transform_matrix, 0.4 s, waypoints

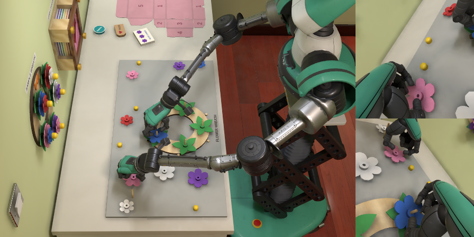R 551 71 47, 0 1 -100, 88 48 0, 15, tips 17 26 106, 17 68 108, 6 44 74, -10 40 66, -21 39 60. L 635 249 27, 0 1 -100, -84 54 0, 16, tips 17 -25 106, 17 -69 108, 6 -43 74, -10 -40 66, -21 -39 60. Base. Camera 521 1194 1491, -3 -64 -77, -100 1 2
right matrix: -0.478 0.878 -0.005 0.551 0.878 0.478 0.010 0.071 0.011 0.001 -1.000 0.047; gripper: 0.015; thumb: 0.017 0.026 0.106; index: 0.017 0.068 0.108; middle: 0.006 0.044 0.074; ring: -0.010 0.040 0.066; little: -0.021 0.039 0.060
left matrix: -0.543 -0.839 -0.003 0.635 -0.839 0.543 0.005 0.249 -0.003 0.005 -1.000 0.027; gripper: 0.016; thumb: 0.017 -0.025 0.106; index: 0.017 -0.069 0.108; middle: 0.006 -0.043 0.074; ring: -0.010 -0.040 0.066; little: -0.021 -0.039 0.060
base: 0.000 0.000 0.000

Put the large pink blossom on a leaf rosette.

right matrix: -0.478 0.878 -0.005 0.552 0.878 0.478 0.011 0.067 0.012 0.001 -1.000 0.057; gripper: 0.016; middle: 0.006 0.044 0.075
left matrix: -0.543 -0.839 -0.003 0.634 -0.839 0.543 0.005 0.251 -0.003 0.005 -1.000 0.011; gripper: 0.008; thumb: 0.017 -0.030 0.106; index: 0.017 -0.064 0.108; ring: -0.010 -0.041 0.066
